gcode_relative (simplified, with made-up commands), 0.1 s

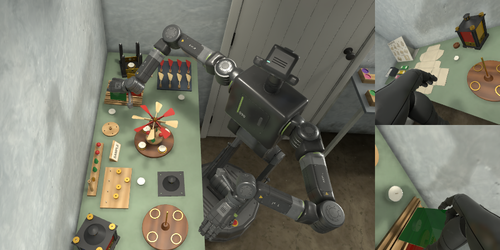R 306 -678 103, -37 -43 -82, 72 -69 4, 60, tips 15 -5 124, 15 95 125, 6 44 66, -10 41 59, -22 40 54. L 485 203 286, 0 0 -100, -100 0 0, 96, tips 15 12 123, 21 -106 124, 4 -106 125, -13 -107 122, -28 -104 102. Base. Camera 939 374 1521, -45 -37 -81, -74 67 10

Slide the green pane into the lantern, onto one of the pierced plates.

T1 G91 G1 X1.9 Y0.2 Z-1.5 A-0.4 B0.1 C0.1 S45.4
T2 G91 G1 X0.4 Y-0.1 Z-0.1
